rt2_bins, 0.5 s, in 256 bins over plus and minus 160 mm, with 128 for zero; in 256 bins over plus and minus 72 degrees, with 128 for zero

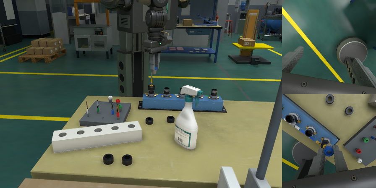R 453 -290 221, 0 -1 -100, 18 -98 0, 20. L 375 510 441, 0 0 -100, 0 -100 0, 110. Base. Camera 1182 -933 503, -73 56 -39, 61 79 0

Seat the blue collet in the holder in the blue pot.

0 137 176 85 128 128 128 228 128 128 128 128 128 128 0 128 128 128
